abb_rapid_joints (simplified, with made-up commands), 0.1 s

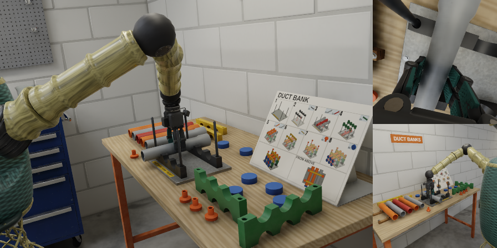R joints 133 47 33 112 110 60 69, 689 -314 63, 1 0 -100, -41 -91 0, 47. Torso joints 566. Base. Camera -336 -1294 526, 72 64 -25, 64 -76 -10
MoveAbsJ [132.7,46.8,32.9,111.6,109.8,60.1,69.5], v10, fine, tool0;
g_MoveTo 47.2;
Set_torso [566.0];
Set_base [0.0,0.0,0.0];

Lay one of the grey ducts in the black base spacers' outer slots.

MoveAbsJ [132.6,46.8,32.8,111.7,109.8,60.0,69.6], v20, fine, tool0;
g_MoveTo 57.4;
Set_base [0.1,0.0,0.0];
